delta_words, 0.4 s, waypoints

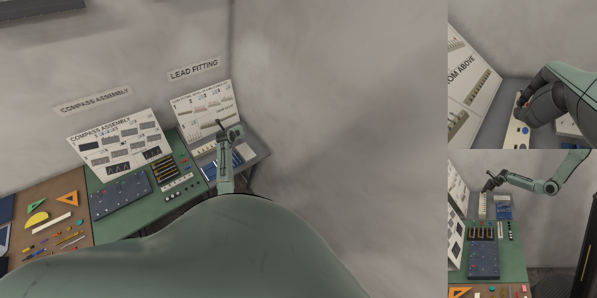R 47 807 675, -26 80 54, 91 3 40, 0, tips 21 44 148, 22 66 150, 8 54 76, -13 52 67. Base. Head 14 56. Camera 1689, 0 83 56, 100 0 0

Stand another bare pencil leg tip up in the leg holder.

R right 5 up 1 near 26 tipnear 2 tipright 1t501501499i500499500m500500501r500500500 B500500500
